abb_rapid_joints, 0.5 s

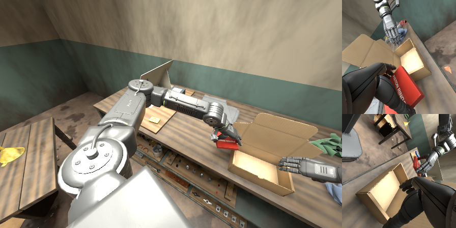R joints 80 41 -88 79 114 -57 -92, 592 -135 934, 40 7 -92, -34 94 -8, 81, tips 12 -10 103, 17 89 104, 3 90 105, -11 90 102, -23 88 86. L joints 84 52 -96 113 66 -46 16, 515 123 937, 10 7 -99, -62 78 -1, 81, tips 14 8 103, 19 -105 96, 1 -93 106, -14 -92 101, -26 -94 81. Torso joints 726. Base. Head 48 42. Camera 111 63 1403, 50 55 -67, 74 -67 0
T_ROB_R: MoveAbsJ [80.0,40.9,-88.2,78.6,113.6,-56.7,-91.7], vmax, fine, tool0;
T_ROB_R: g_MoveTo 80.6;
T_ROB_R: Set_thumb [12.4,-10.3,103.1];
T_ROB_R: Set_index [17.3,88.9,103.9];
T_ROB_R: Set_middle [3.3,89.5,105.4];
T_ROB_R: Set_ring [-11.0,89.9,102.0];
T_ROB_R: Set_little [-23.3,87.6,85.9];
T_ROB_L: MoveAbsJ [83.6,52.0,-95.7,112.9,65.5,-46.1,15.6], vmax, fine, tool0;
T_ROB_L: g_MoveTo 80.6;
T_ROB_L: Set_thumb [13.7,7.9,103.2];
T_ROB_L: Set_index [19.4,-105.0,96.0];
T_ROB_L: Set_middle [1.5,-93.0,105.8];
T_ROB_L: Set_ring [-13.7,-92.1,100.9];
T_ROB_L: Set_little [-26.5,-94.1,81.5];
Set_torso [726.5];
Set_base [0.0,0.0,0.0];
Set_head [48.0,41.9];

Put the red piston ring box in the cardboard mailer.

T_ROB_R: MoveAbsJ [80.1,41.0,-88.1,78.8,113.7,-56.8,-91.6], vmax, fine, tool0;
T_ROB_R: Set_thumb [12.4,-10.4,103.4];
T_ROB_R: Set_middle [3.4,89.0,105.2];
T_ROB_R: Set_ring [-11.0,89.2,101.8];
T_ROB_R: Set_little [-23.3,87.8,85.9];
T_ROB_L: MoveAbsJ [83.6,27.3,-94.1,88.5,83.1,-44.3,-9.4], vmax, fine, tool0;
T_ROB_L: g_MoveTo 79.9;
T_ROB_L: Set_thumb [10.1,-14.2,105.2];
T_ROB_L: Set_index [19.5,-106.5,95.5];
T_ROB_L: Set_middle [2.3,-81.1,107.7];
T_ROB_L: Set_ring [-12.5,-79.3,103.7];
T_ROB_L: Set_little [-26.6,-94.3,81.6];
Set_torso [725.5];
Set_head [47.8,41.9];
